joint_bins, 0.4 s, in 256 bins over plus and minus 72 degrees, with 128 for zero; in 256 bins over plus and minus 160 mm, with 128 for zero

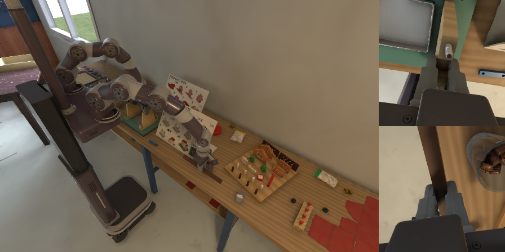R joints 65 63 24 52 1 41 -155, 278 -645 134, 0 1 -100, 100 0 0, 15. L joints -36 44 32 84 0 21 36, 384 -46 151, 0 1 -100, 0 -100 -1, 16. Torso joints 924. Base. Camera -254 -1021 993, 57 50 -65, 66 -75 0

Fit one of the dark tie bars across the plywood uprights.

128 128 128 128 128 128 128 0 128 131 128 126 128 127 128 1 128 128 128 128
